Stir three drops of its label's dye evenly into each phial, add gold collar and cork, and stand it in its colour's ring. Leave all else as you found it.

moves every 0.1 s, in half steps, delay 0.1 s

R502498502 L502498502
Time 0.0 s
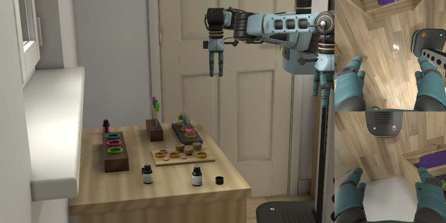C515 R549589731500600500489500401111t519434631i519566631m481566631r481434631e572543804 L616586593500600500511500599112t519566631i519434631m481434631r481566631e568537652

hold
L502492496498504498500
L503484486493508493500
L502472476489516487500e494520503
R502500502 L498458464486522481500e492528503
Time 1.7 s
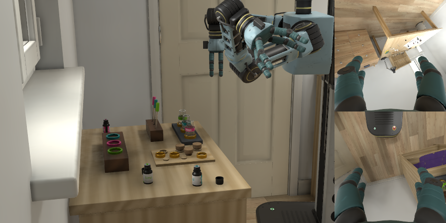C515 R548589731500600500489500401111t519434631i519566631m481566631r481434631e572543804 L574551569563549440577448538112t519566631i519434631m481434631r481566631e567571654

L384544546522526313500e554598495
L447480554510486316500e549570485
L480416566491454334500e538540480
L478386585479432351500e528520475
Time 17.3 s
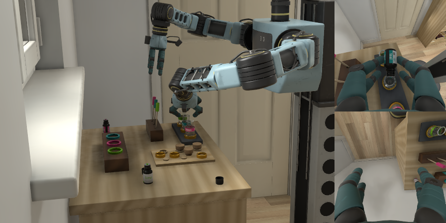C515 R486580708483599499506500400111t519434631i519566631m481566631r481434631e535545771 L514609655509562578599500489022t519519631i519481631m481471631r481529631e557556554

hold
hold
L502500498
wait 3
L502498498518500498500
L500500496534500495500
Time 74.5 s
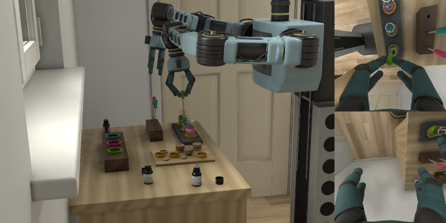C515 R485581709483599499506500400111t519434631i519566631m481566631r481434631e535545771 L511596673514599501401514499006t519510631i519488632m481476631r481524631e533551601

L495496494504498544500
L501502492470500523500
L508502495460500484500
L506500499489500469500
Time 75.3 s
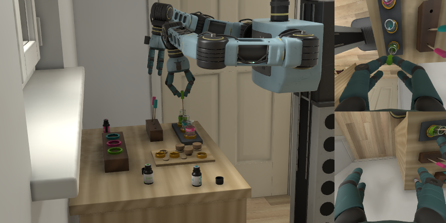C515 R486580707483599499506500400111t519434631i519566631m481566631r481434631e535545771 L511596672509600504400509499006t519510631i519488632m481476631r481524631e533550599

hold
hold
L502500498
hold
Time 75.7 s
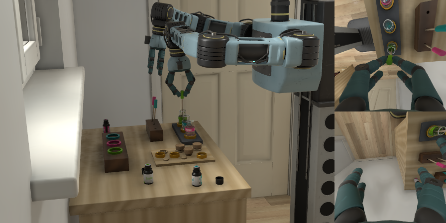C515 R486580708483599499506500400111t519434631i519566631m481566631r481434631e535545771 L510596672507600501400507499006t519510631i519488632m481476631r481524631e533549600

hold
hold
hold
L504498500
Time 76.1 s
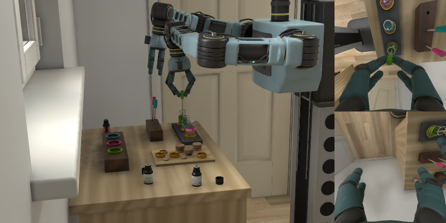C515 R486580708483599499506500400111t519434631i519566631m481566631r481434631e535545771 L510596672507600501400507498006t519510631i519488632m481476631r481524631e533549600

hold
hold
hold
L502476500
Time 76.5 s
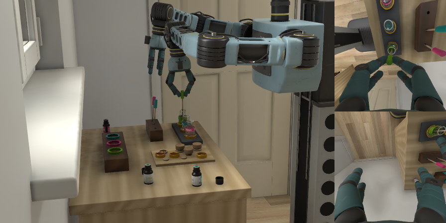C515 R486580708483599499506500400111t519434631i519566631m481566631r481434631e535545771 L511596672507600501400507498006t519510631i519488632m481476631r481524631e533549600

L502450500
L502418498e503456510
L499400494
L485412475500500498500
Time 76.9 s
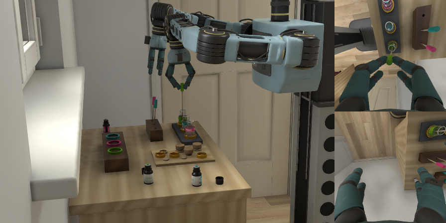C515 R486580708483599499506500400111t519434631i519566631m481566631r481434631e535545771 L510585672507600501400507498006t519510631i519488632m481476631r481524631e534543601

L465440453e508462483
L438478420e508474463
L417508398e509492449
L415536392e505512451
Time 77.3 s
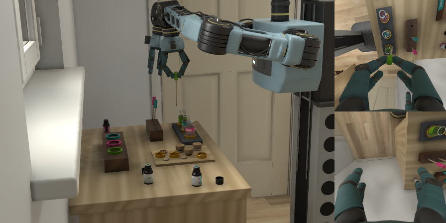C515 R486580708483599499506500400111t519434631i519566631m481566631r481434631e535545771 L501578661508600501400508498006t519510631i519488632m481476631r481524631e535539596

L424556401500500500500
L444560425
L463552449
L481532472
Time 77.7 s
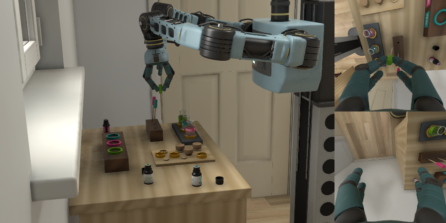C515 R486580708483599499506500400111t519434631i519566631m481566631r481434631e535545771 L490587647509600502400509498006t519510631i519488632m481476631r481524631e536543589

hold
hold
hold
L502500500
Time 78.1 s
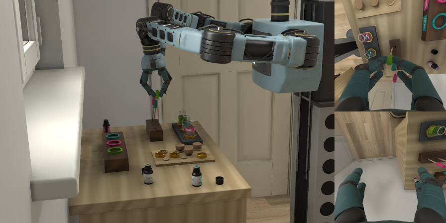C515 R486580708483599499506500400111t519434631i519566631m481566631r481434631e535545771 L489589646508600501400508498006t519510631i519488632m481476631r481524631e536544589

L498502500498500500500
L494504499
L492504499496500500500
L492506499
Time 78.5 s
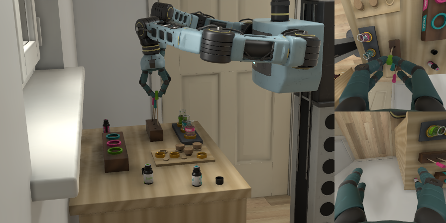C515 R486580708483599499506500400111t519434631i519566631m481566631r481434631e535545771 L488590646508600500400508498006t519510631i519488632m481476631r481524631e535544590

L492506499496500500500
L494510499
L498512498
L502512498
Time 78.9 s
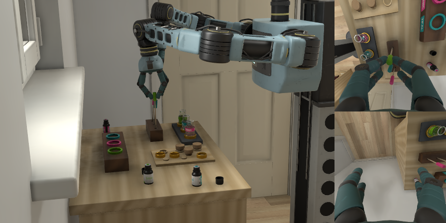C515 R486580708483599499506500400111t519434631i519566631m481566631r481434631e535545771 L486591646508600498400508498006t519510631i519488632m481476631r481524631e535544592

L504512498
L504512498
L502514498
L502514500
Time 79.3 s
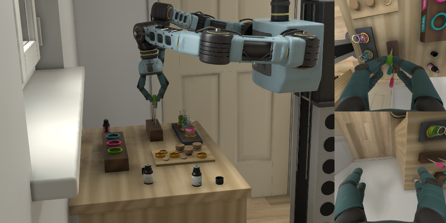C515 R486580708483599499506500400111t519434631i519566631m481566631r481434631e535545771 L486594646508600498400508498006t519510631i519488632m481476631r481524631e535546592

L502514500
L504512500
L504512498
L502512498
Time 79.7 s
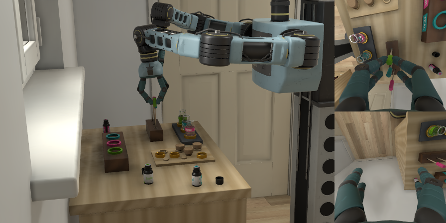C515 R486580708483599499506500400111t519434631i519566631m481566631r481434631e535545771 L486597646508600498400508498006t519510631i519488632m481476631r481524631e535547591

L502514498
L502514498
L504514498
L504512498
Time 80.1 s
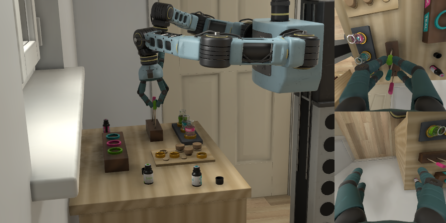C515 R486580708483599499506500400111t519434631i519566631m481566631r481434631e535545771 L486599646508600498400508498006t519510631i519488632m481476631r481524631e535548591

hold
hold
L502500500
hold
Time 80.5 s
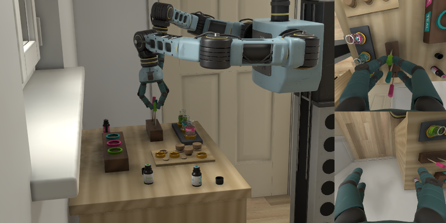C515 R486580708483599499506500400111t519434631i519566631m481566631r481434631e535545771 L486600646508600498400508498006t519510631i519488632m481476631r481524631e535549591

hold
hold
Lt500499500i500501499
Lt500501500i500501500
